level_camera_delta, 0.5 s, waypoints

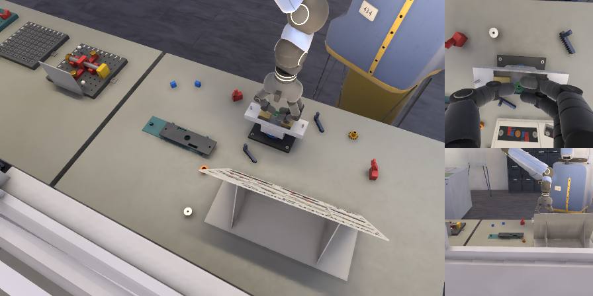R 126 786 602, -3 100 5, 89 5 -46, 8, tips 0 -18 159, 15 11 160, -15 13 160. Base. Camera 1746, -5 85 52, 100 6 0

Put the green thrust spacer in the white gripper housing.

R500514499501500501492t500502499i500498499m500497499 B500500500
